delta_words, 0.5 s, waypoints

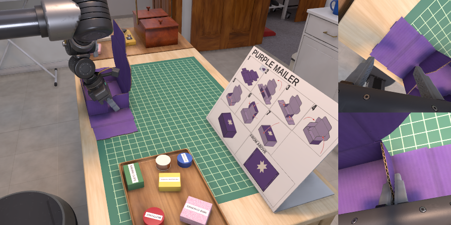R -204 606 885, 42 90 15, 34 0 -94, 3. L -358 517 1190, 4 99 -10, 76 -9 -64, 79. Base. Camera 624, 0 58 81, 100 0 0

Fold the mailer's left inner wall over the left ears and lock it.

R right 2 down 12 tipaway 0 open 1 L down 35 away 40 tipaway 4 cw 22 close 9 B500500500
